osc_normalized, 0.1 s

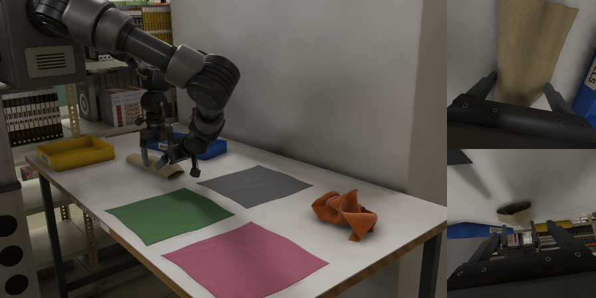R 405 -111 60, 1 84 -55, -100 -4 -8, 101. L 426 24 28, 0 0 -100, 100 8 0, 97. Base. Camera -282 -1322 514, 57 77 -29, 80 -60 -4

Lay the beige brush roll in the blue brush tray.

[0.000, 0.000, 0.000, 0.000, 0.000, 0.000, -0.83, -0.017, 0.001, 0.005, -0.004, 0.005, 0.001, -0.47, 0.000, 0.000, 0.000]
